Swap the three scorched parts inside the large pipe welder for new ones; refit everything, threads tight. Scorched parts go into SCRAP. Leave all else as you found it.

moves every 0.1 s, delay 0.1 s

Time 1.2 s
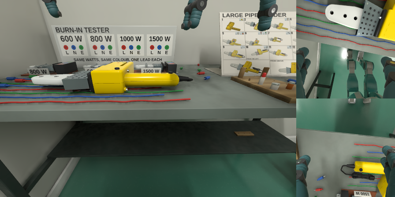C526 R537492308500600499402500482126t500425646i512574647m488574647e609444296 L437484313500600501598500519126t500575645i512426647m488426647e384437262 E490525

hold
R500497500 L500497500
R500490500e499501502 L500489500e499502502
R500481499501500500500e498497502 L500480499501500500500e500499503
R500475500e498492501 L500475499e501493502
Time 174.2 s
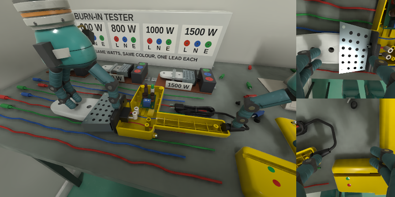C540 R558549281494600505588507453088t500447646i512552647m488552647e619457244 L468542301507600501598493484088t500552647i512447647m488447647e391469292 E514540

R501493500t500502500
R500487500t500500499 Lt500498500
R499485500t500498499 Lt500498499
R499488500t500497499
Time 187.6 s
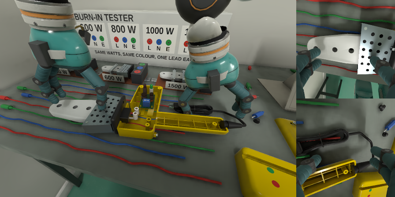C540 R541553298537593494591463483090t500446645i512553647m488553647e579463272 L461542300486599502598514484090t500554646i512447647m488447647e397468293 E514540

R500500503
R501500503t500499501
R500501503
Rt500500501
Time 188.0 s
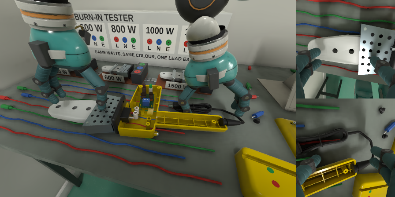C540 R541553299537593494591463483091t500445645i512553647m488553647e579463272 L461542300486599502598514484090t500554646i512447647m488447647e397468293 E514540

R500501500
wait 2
R500494498 L501493499500499500500t500509500i500492500m500492500
R500487497 L503486499500496499500t500510500i500490500m500490500
R499478498 L505486498501491496500
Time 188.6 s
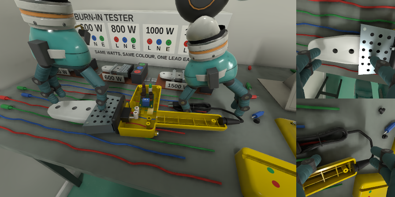C540 R541550298537593495591463482091t500445646i512553647m488553647e579462272 L461539300487599502598513486102t500560646i512442647m488441647e397467293 E514540

R499473500500501500500t500504500i500496500m500497500 L507492497501486494500
R496473501501504501500t500512500i500489500m500489500 L508495496501483493500e495496497
R493476503502508501500i500489500 L509495496500483493500
R491478505504512502500t500509500i500488500m500489500 L511496497500483493500
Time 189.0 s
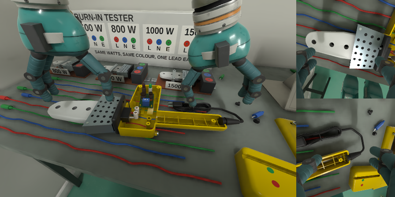C540 R540539299535593494590464476074t500454646i512545647m488545647e580455272 L465536299496600502599503510109t500564646i512438647m488438647e394465291 E514540

R488479506506515503500t500505500i500488500m500488500e497486499 L511498496500483493500
R487480506507517503500t500504500i500488500m500488500 L510500495499483493500
R486480507506517503500t500504500i500488500m500488500 L509501495499483493500
R486480506505517504500t500511500i500488500m500488500 L509503495498483493500
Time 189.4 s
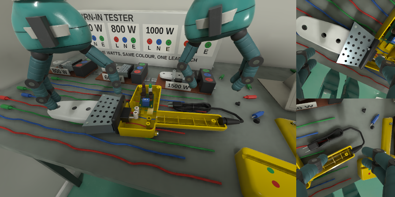C540 R535530301531595495584471454058t500459646i512534647m488534647e578450271 L469536297506600501594494533109t500564646i512438647m488437647e393467290 E514540

R486480507506517504500t500512500i500487500m500487500 L510503495498483492500
R486482508506517503500t500512500i500487500m500487500 L510503495498483492500
R486485507505517503500t500513500i500493500m500489500 L510502496497484493500
R489490506505517504500t500513500i500494500m500494500 L511502496496484493500
